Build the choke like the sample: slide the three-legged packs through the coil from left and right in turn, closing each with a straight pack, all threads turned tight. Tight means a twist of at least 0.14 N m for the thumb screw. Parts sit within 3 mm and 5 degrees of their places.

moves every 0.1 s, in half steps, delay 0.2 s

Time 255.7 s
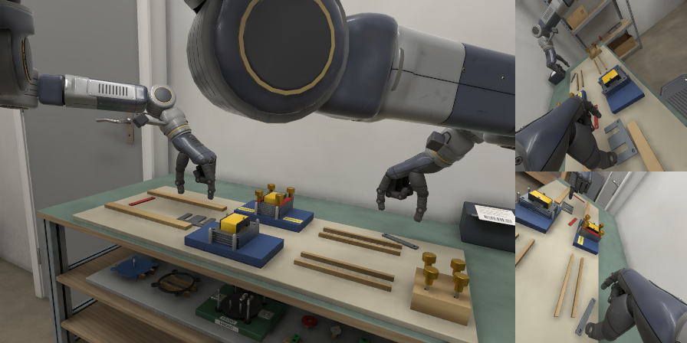C513 R580559425500600500438500579046t515506624i515589625m507544574r490540566l478539560e571500336 L464559444500600500408500540046t515495625i515412625m506456574r490460566l478461560e369502431

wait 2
R499498498
hold
L497500499
hold
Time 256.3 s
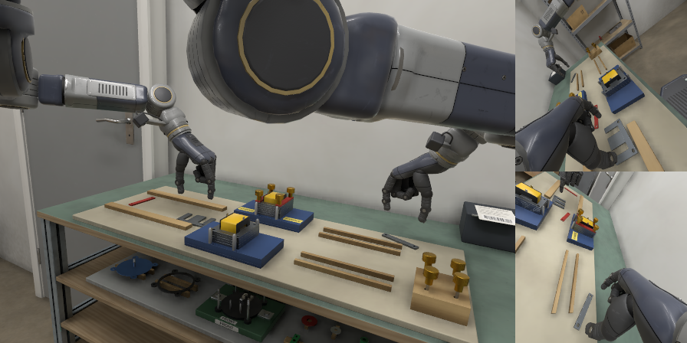C513 R582559425500600499442501582046t515506624i515589625m507544574r490540566l478539560e571500336 L464559444500600500408500540046t515495625i515412625m506456574r490460566l478461560e369502431

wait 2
L497504495
L495512491
L493524486
L492534481
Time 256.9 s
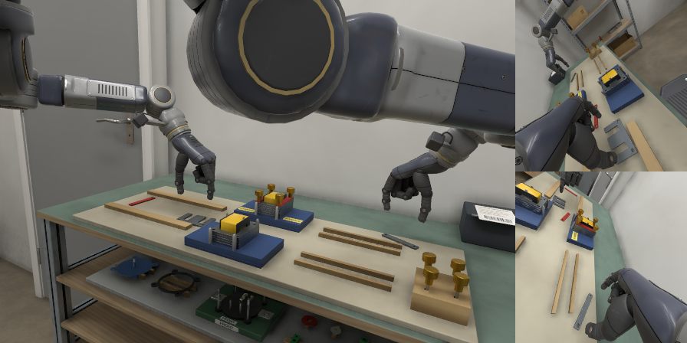C513 R582559426500600499442501582046t515506624i515589625m507544574r490540566l478539560e571500336 L463560444500600500408500540046t515495625i515412625m506456574r490460566l478461560e369502431

L492542481502500499500
L493546486e496520493
L495538491
L498526496
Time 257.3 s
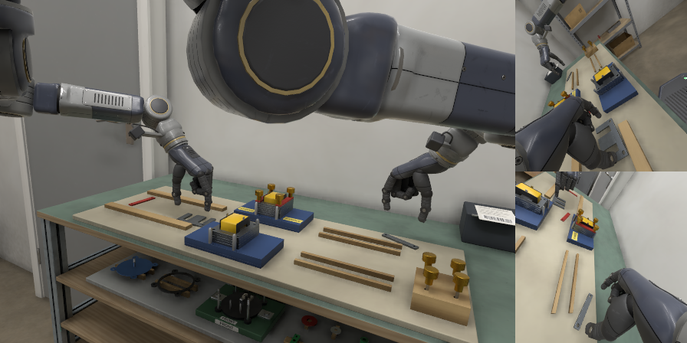C513 R582559426500600499442501582046t515506624i515589625m507544574r490540566l478539560e571500336 L462567441500600500408500540046t515495625i515412625m506456574r490460566l478461560e367507429

L500516500
L499510498
L499506498
L497504499
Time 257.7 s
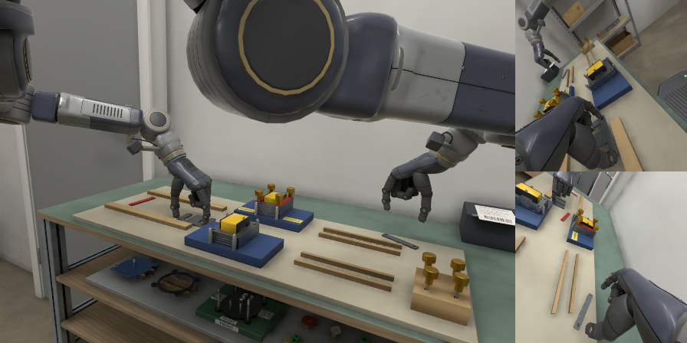C513 R582559426500600499442501582046t515506624i515589625m507544574r490540566l478539560e571500336 L462574440500600500408500540046t515495625i515412625m506456574r490460566l478461560e367510428

L497504499
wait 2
Lt500495500i500505500
hold
Li500505500
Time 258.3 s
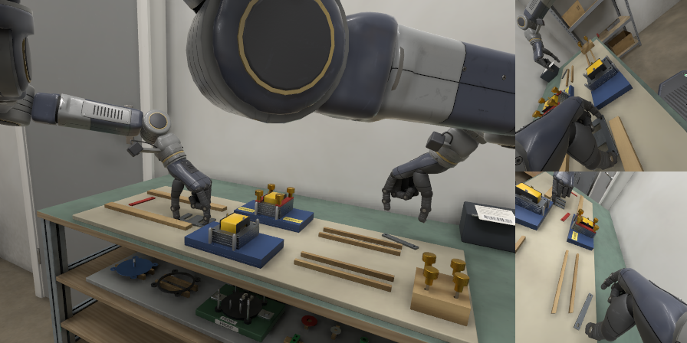C513 R582559425500600499442501582046t515506624i515589625m507544574r490540566l478539560e571500336 L462574440500600500408500540045t515494624i515413625m506456574r490460566l478461560e367510428

Lt500495500i500505500
Li500506500
Lt501500500i500501500
Lt501492500i501509500m500500499r500500499l501500499
Lt501484499i502516499m500500497r500500497l501500497
Lt501478498i502522498
Lm500500497r500500497l500500497
Lm500500497r500500497
Lm500500497r500500497l500500498
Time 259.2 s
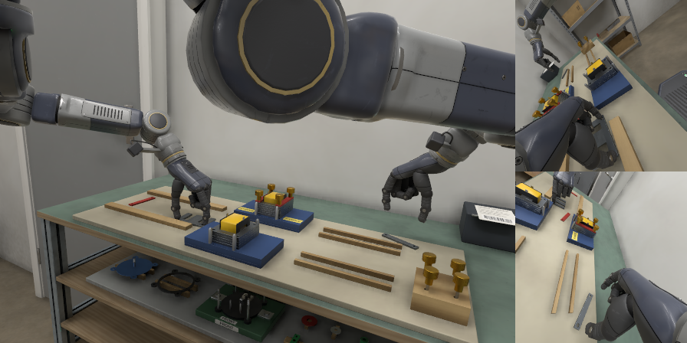C513 R582559425500600499442501582046t515506624i515589625m507544574r490540566l478539560e571500336 L462574440500600500408500540042t515493624i515415625m506456572r490460564l479461557e367510428

L498502496m500500497r500500497l501499498
L498498496
L497492499m500500497r500499497l500499498
L497484499
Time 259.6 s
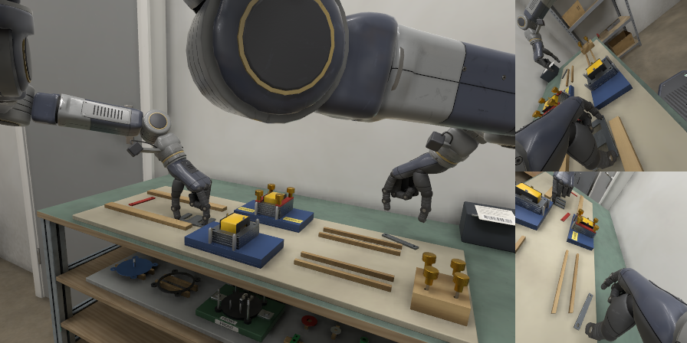C513 R582559425500600499442501582046t515506624i515589625m507544574r490540566l478539560e571500336 L462574440500600500408500540043t515493624i515415625m506456568r491460560l479460555e367510428

L503470494500496500500m500500497l500500498
L510456488500488500500r499499498l500499498e499468507
L522446482500478500500
L536438470500466500500m500499499r499499499
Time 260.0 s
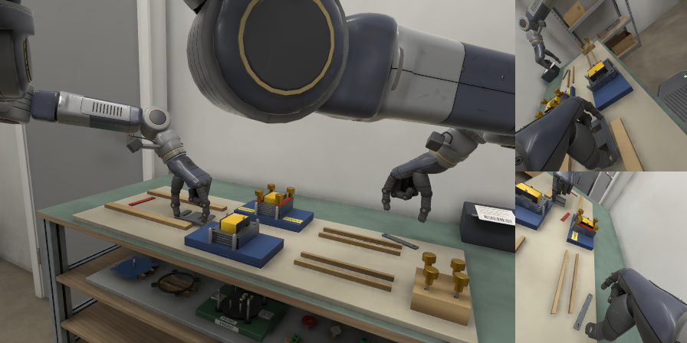C513 R582559426500600499442501582046t515506624i515589625m507544574r490540566l478539560e571500336 L462571440500600500408500539043t515493624i515415625m506456565r491459558l479459552e367508428

L547440460500458500500
L549452456500454500500
L551464455500452500500
L551472455500452500500e554476526
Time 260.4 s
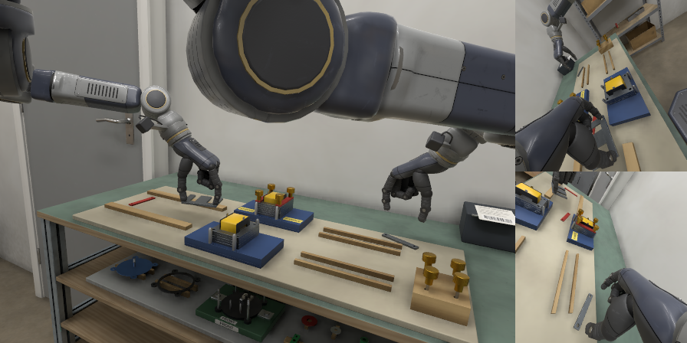C513 R582559426500600499442501582046t515506624i515589625m507544574r490540566l478539560e571500336 L469559434500600500401499516043t515493624i515415625m506455563r490458556l478458551e368497431

L551478455499454498500e561526526
Re498502505 L554482453499448498500e581538530
L560486450500442500500
L565492448500440500500
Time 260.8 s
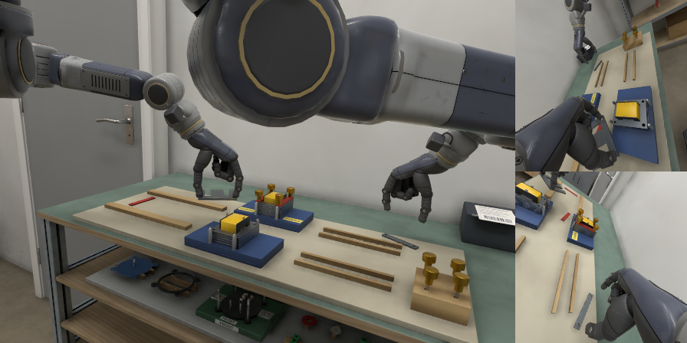C513 R582560425500600499442501582046t515506624i515589625m507544574r490540566l478539560e571500336 L481552424499600500402499481043t515493624i515415625m506455563r490458556l478458551e379491436

L565498448502438499500
L565508448502438499500e659514493
L562518447499442498500e652516474
L550526453500450500500e626512465
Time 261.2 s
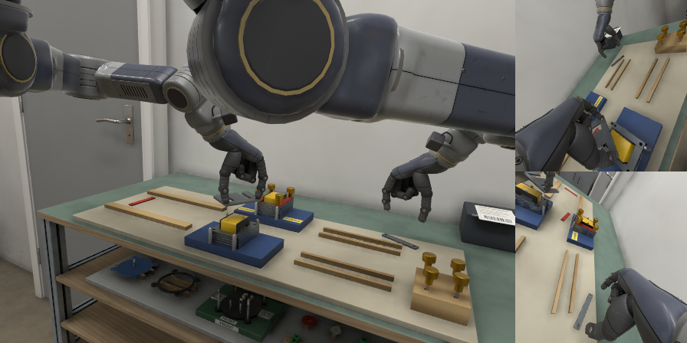C513 R582559426500600499442501582046t515506624i515589625m507544574r490540566l478539560e571500336 L495551413499600500420500440043t515493624i515415625m506455563r490458556l478458551e408496441

L538534464500462500500e594512464
L522534477500476500500
L508526489500490500500
L501514497500496500500
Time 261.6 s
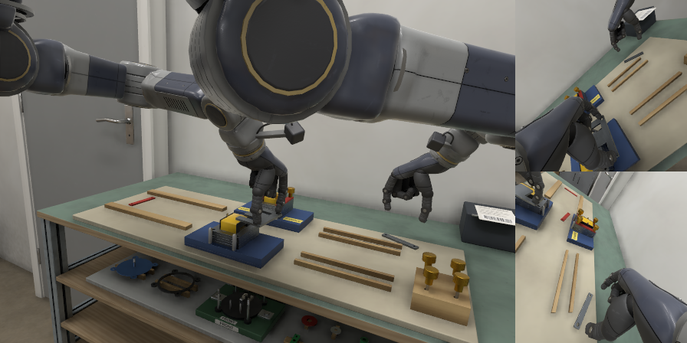C513 R583559425500600499442501582046t515506624i515589625m507544574r490540566l478539560e571500336 L507557403500600500448500414043t515493624i515415625m506455563r490458556l478458551e437499434

L497504499
hold
hold
L497500499
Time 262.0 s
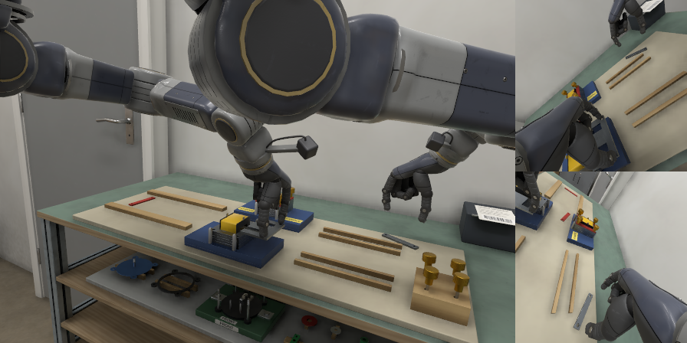C513 R582559426500600499442501582046t515506624i515589625m507544574r490540566l478539560e571500336 L509561402500600500453500412043t515493624i515415625m506455563r490458556l478458551e440502432

L496504502501500497500
L491506505
L485506506499500498500
L481504508
L480500509
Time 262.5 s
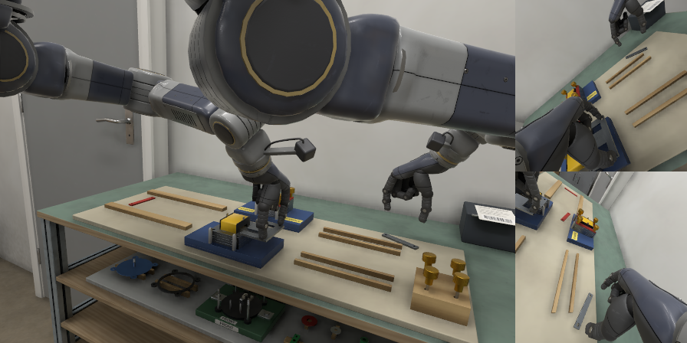C513 R582559425500600499442501582046t515506624i515589625m507544574r490540566l478539560e571500336 L508562403501600500453500412043t515493624i515415625m506455563r490458556l478458551e439502433

L481498508
L481498508e482492509
L481498508
L481498508
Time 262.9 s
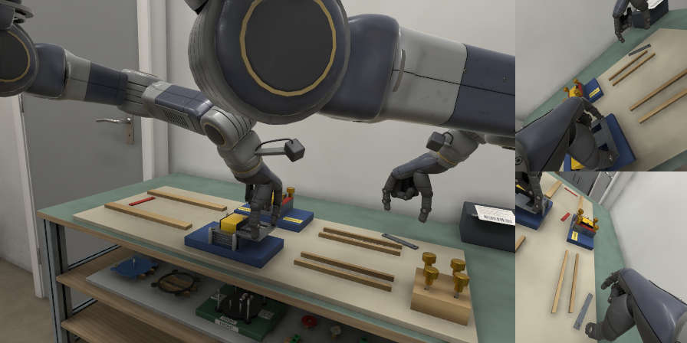C513 R582559425500600499442501582046t515506624i515589625m507544574r490540566l478539560e571500336 L505562405501600500453500412043t515493624i515415625m506455563r490458556l478458551e435503435

L481498508
R497500499 L481500508
R496504497 L485500506
R495510498 L490500503r500499500
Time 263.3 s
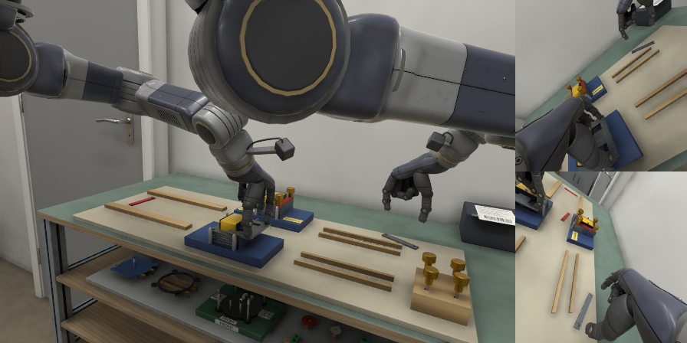C513 R582559425500600499442501582046t515506624i515589625m507544574r490540566l478539560e571500336 L501563407501600500453500412043t515493624i515415625m506455563r490458556l478458551e431502436

R494524497 Lt501484499i501516499m500500502r500500501l500501501
R494536497 L497500499t500495500i500504500m500501507r500501506l500501503
R495542498 Lt500502500i500497500m500501509l501503506
R495542498e493520508 L497498499t500503500i500496500m500500506l501502507
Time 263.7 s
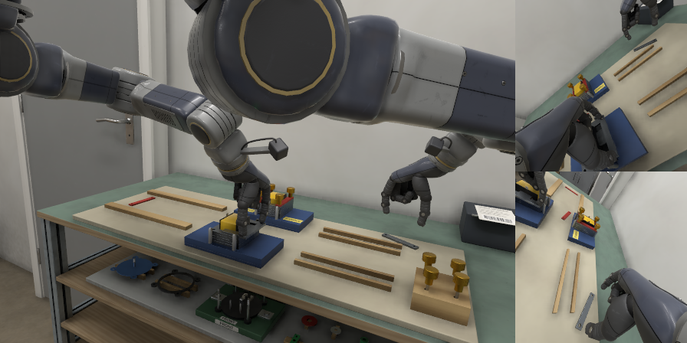C513 R582563425500600499442501582046t515506624i515589625m507544574r490540566l478539560e571502335 L499563408501600500453500412043t515493624i515415625m506455564r490458556l478459551e429502437

R495534498e494514506 L497496499i500495500m500500505r500502504
R496522500e495512507 L501496497501500502500r500501503
R497512499e495510507 L511498492507500512500i500499500
R497508499e497506506 L520500487512500523500r500499502
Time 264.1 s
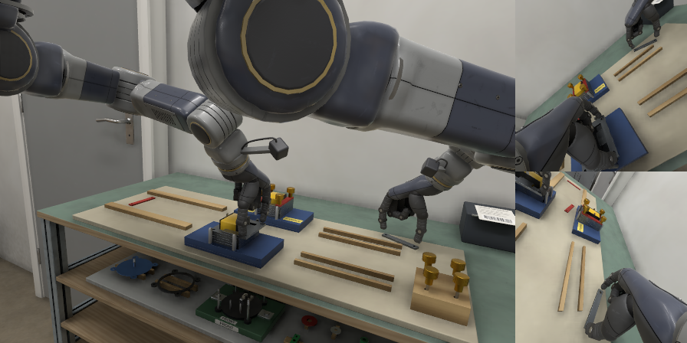C513 R581572425500600500442501582046t515506624i515589625m507544574r490540566l478539560e570506336 L499563408501600500453500412047t515495624i515411625m506456573r490460563l479461558e429502437

R498506496501500502500e497502504 L524500485515502528500i500501500
R499504498e497504506 L524500485516502526500t500496500i500504500r500500501
L512502489510500515500t500495500i500505500
Rt500504500i500494500 L500504496i500505500
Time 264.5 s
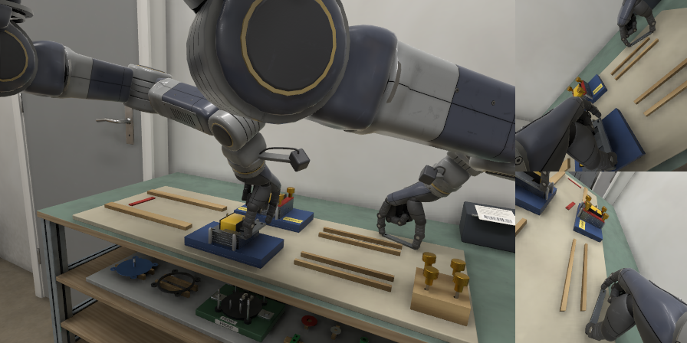C513 R581574425500600500442500582046t515506624i515589625m507544574r490540566l478539560e569508337 L503563406486599507453500412048t515496624i515410625m506456575r490460566l479461559e441500432

Rt500505500 L496506502t500496500i500505500
Rt500505500i500494500 L496506502500500500500i500503500
Rt500505500i500499500 L492504502t500491500i500509500m500500498r500500498l500500499
R498502496t500504500i500495500r500500499 L490500503t500498500i500503500m500500499r501500500l500500501
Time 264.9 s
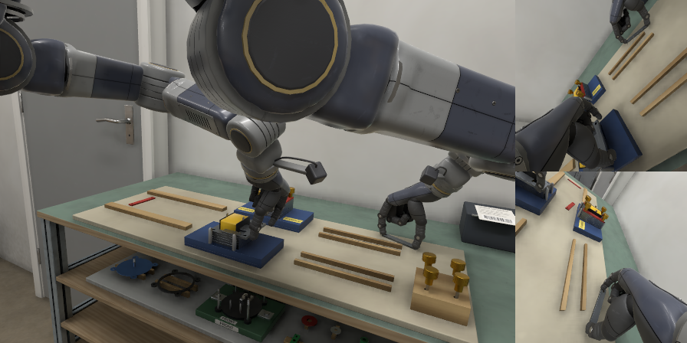C513 R581575425499600500442500582043t515507624i515587625m507544574r490540566l478539560e569508337 L504564405479597512453501412039t515491624i515416625m506456575r490460566l479461559e447500429

Rt500511500i501487500m500500498r500500497l501500498 L488498504i500499500m500500501r500500501l500500501
Rt501519499i502479499m500500497l501500497 L487498505t500503500m500500501r500500501
Rt501521498i502477498m500500497r500500497 L487500505
Rm500500497r500500497l501500497 L487500505
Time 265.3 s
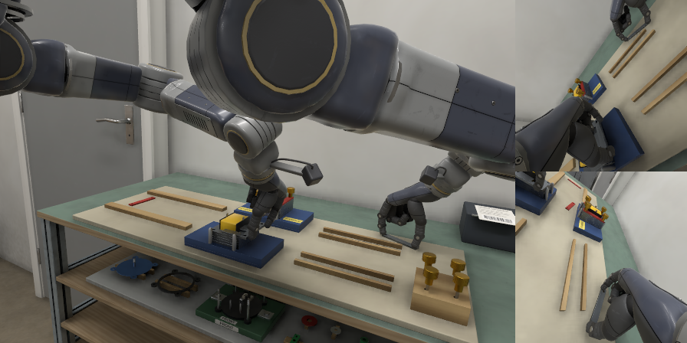C513 R581575425499600500442500582042t515508624i515587625m507544573r490540565l479539559e569508337 L503564405479597512453500412033t516487624i515421626m506457574r490460566l479461560e446500429

Rm500500497r500500497 L487498505
Rm500500497r500500497l500500498 L489498506
Rm500500497r500500497l500500498 L491498505
hold
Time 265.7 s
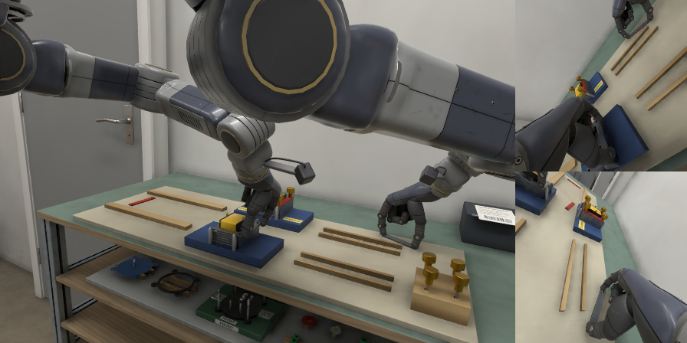C513 R581574425499600500442500582042t515508625i515586625m507544569r490540561l479539555e569508337 L500564407479597512453500412036t516488624i515419626m506456574r490460566l478461560e443500431

R498498496m500500497r500501498l500501498
R498494496 Lt500504500i500496500
R497486499m500500497r499501498l500501498 L501498497t500507500i500493500
R497478499 L504492495499500498500e505494497
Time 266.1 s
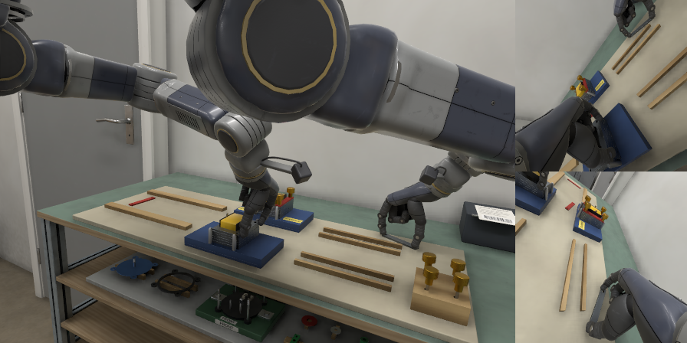C513 R581574425499600500442500582042t515508625i515586625m507544566r491540559l479540553e569508337 L499564407479597512453500412036t516488624i515419626m506456574r490460566l478461560e442500431

R496474497 L506482494496500493500e494490506
R496472497m500501499r500502499l500501499 L503472494493500488500e485486510
R496472500 L498460496491500482500
R496474500 L494454501489500479500
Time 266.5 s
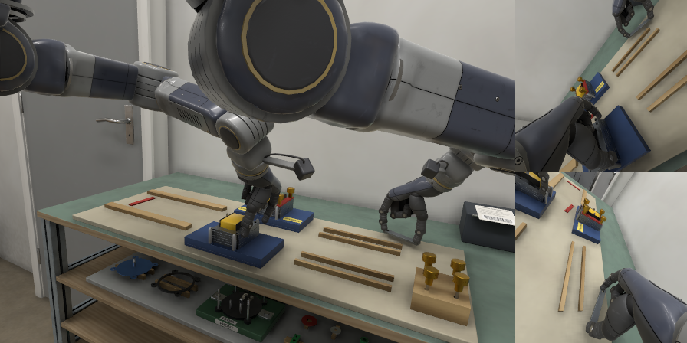C513 R581571425499600500442500582042t515508625i516586625m507544563r490541557l478541551e570506336 L501562407481598510453500412045t516495625i515412626m506456574r490460566l478461560e442499431

R497480499 L491458505490500481500
R497486499 L488466504493500486500
L492478502495500491500
L496486500497500495500
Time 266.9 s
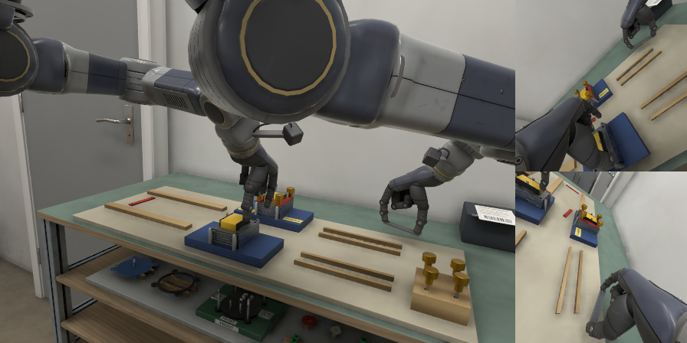C513 R581566425499600500442500582043t515508625i516586625m507545562r490542556l478541551e571504335 L501553407495600503453500412046t516495624i515412626m506456574r490460566l478461560e434497435

L496494500498500496500
hold
hold
hold
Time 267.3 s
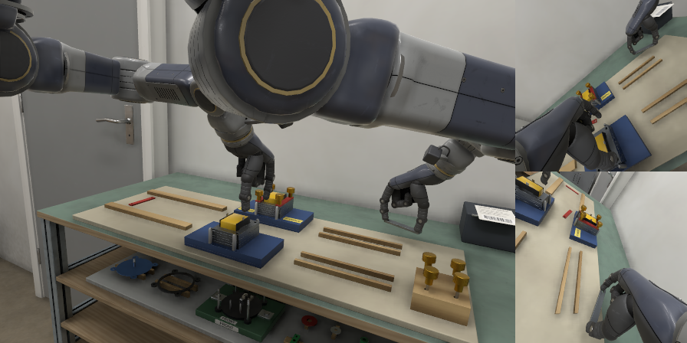C513 R581565425499600500442500582043t515508625i516586625m507545562r490542556l478541551e571503335 L500550407500600500453500412046t516495624i515412626m506456574r490460566l478461560e430496437

hold
R496496500
L496500500
hold
hold
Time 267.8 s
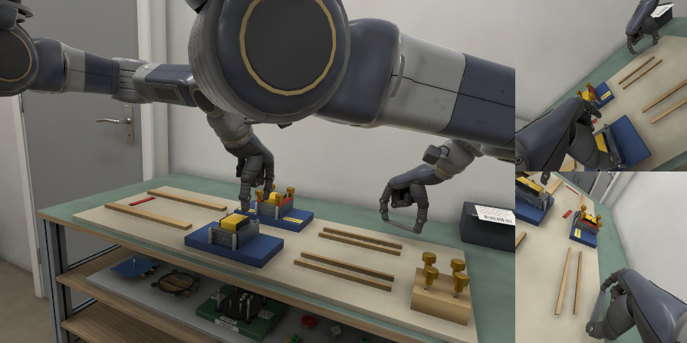C513 R581565425499600500442500582043t515508625i516586625m507545562r490542556l478541551e571503335 L500550407500600500453500412046t516495624i515412626m506456574r490460566l478461560e430496437

hold
R487492498501502497500 L489498506
R476486497501506497500 L478500514e472492510
R457478496500512500500e508480477 L460504530
R436470495500518500500e510468468 L443506546500502500500
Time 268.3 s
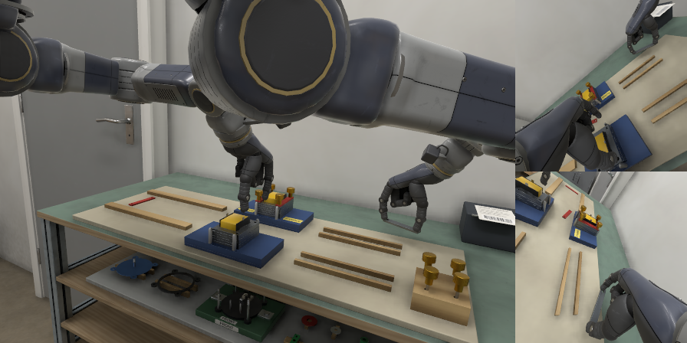C513 R580565425500600500443500582043t515508625i516586625m507545562r490542556l478541551e571503334 L499550408500600500453500412046t516495624i515412626m506456574r490460566l478461560e429497437

R413464494499526498500e510460463 L424506562
R396464492499532498500e507442471 L410508574500502500500
R390466493500534500500e501422486 L406510579
R387470492500532500500e493410508 L406510579500502500500
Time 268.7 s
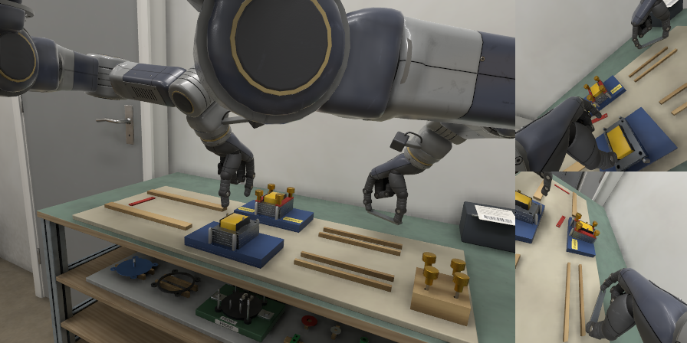C513 R567559424501600499455501589043t515508625i516586625m507545562r490542556l478541551e573496327 L488552418500600500452500412046t516495624i515412626m506456574r490460566l478461560e411495441

R392478492500532500500e488424524 L410510574
R396482492501530502500e490462528 L416508572
R396486492501532502500e495506537 L417508573500502500500
R394488492500536500500e491518557 L411510576
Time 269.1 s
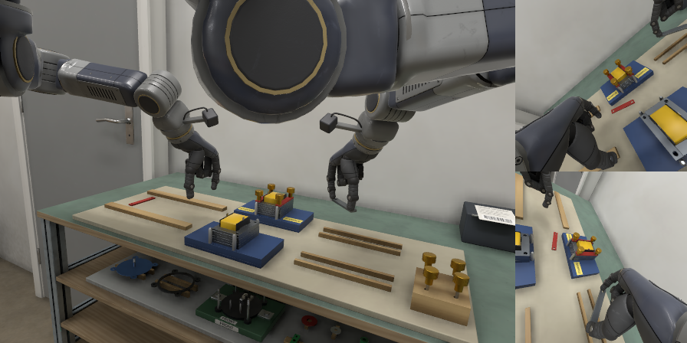C513 R543553423502600499478501598043t515508625i516586625m507545562r490542556l478541551e572478327 L467554435500600500451500413046t516495624i515412626m506456574r490460566l478461560e379493436

R391488494500536500500e482506577 L408510578
R388492494502536499500e466504599 L406510579
R388498494502536499500e452508614 L406510579500502500500
R388504494500536500500e436512622 L408508578
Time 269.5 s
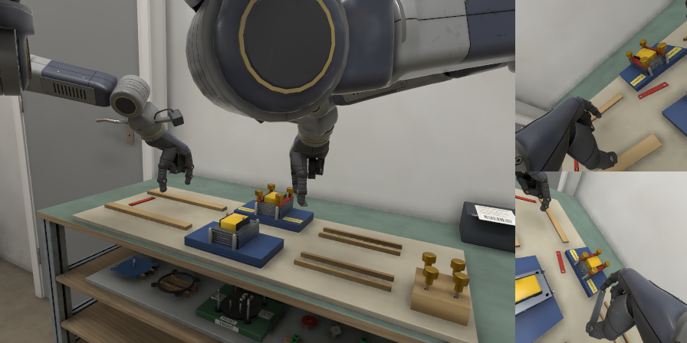C513 R519550421502600499503501600043t515508625i516586625m507545562r490542556l478541551e569478339 L448556452500600500450500414046t516495624i515412626m506456574r490460566l478461560e357490423

R390512493500536500500e418514623 L417508571502502499500
R394518492502534499500 L433506558
R408526492499530498500 L453502539
R428534493499524498500 L473500521
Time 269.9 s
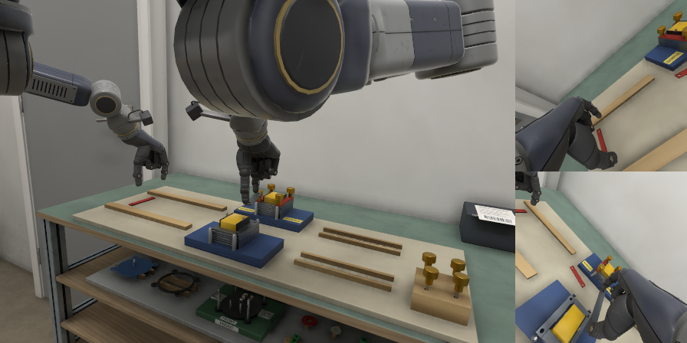C513 R494551420502600499530501596043t515508625i516586625m507545562r490542556l478541551e556481365 L428559470500600499449500414046t516495624i515412626m506456574r490460566l478461560e346487412

R455532492500514500500 L489500508
R481526494e475512518 L498498501
R496516497500502500500e492506506
Re495506503
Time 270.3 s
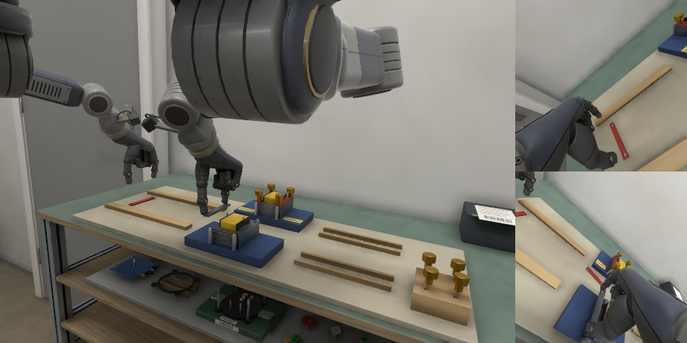C513 R478558419503600498546500589043t515508625i516586625m507545562r490542556l478541551e539488381 L420560476501600500448500414046t516495624i515412626m506456574r490460566l478461560e345487410

hold
hold
hold
hold
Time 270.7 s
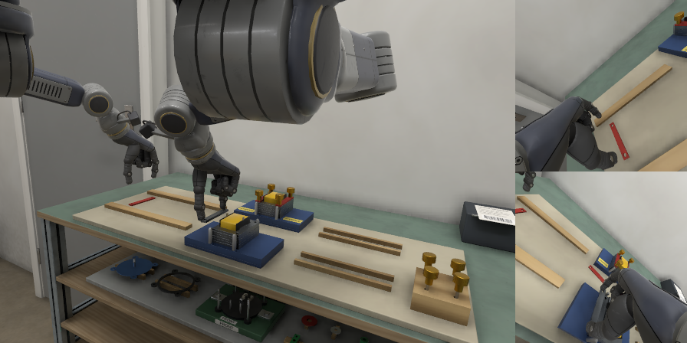C513 R477560419503600498547500588043t515508625i516586625m507545562r490542556l478541551e537489382 L420560476500600500448500414046t516495624i515412626m506456574r490460566l478461560e345487410

hold
R504500495 L504496495
hold
L503498496
hold
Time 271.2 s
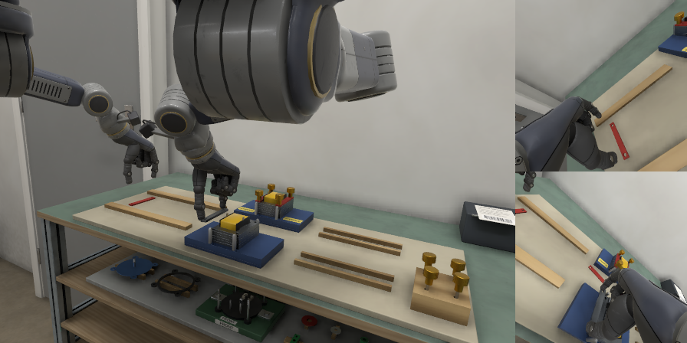C513 R477560419503600498547500588043t515508625i516586625m507545562r490542556l478541551e538489381 L420559476500600500448500414046t516495624i515412626m506456574r490460566l478461560e345487410

hold
R503500496
R506502494
R509506491 L504504498e503496505
R511508490501502502500 L504512498
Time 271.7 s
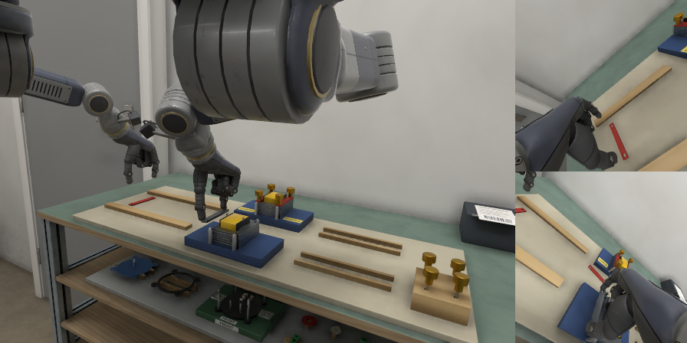C513 R478561419503600498547500588043t515508625i516586625m507545562r490542556l478541551e538489381 L421559476500600500448500414046t516495624i515412626m506456574r490460566l478461560e345487410

R511508492 L504526495
R511506492 L505536493
R508502494 L504542495501500502500
R504502495 L503544496
